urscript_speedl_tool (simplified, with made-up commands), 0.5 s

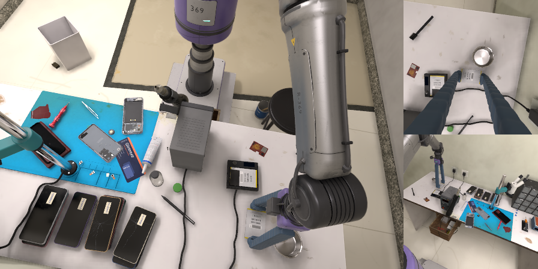R 218 787 77, 0 100 0, -17 0 -99, 83. Camera 815, 5 90 44, 100 -5 0

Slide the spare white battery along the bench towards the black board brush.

speedl(in_tool([-0.001, -0.001, 0.008, 0.00, 0.00, 0.00]), a=5)
rq_move(144)
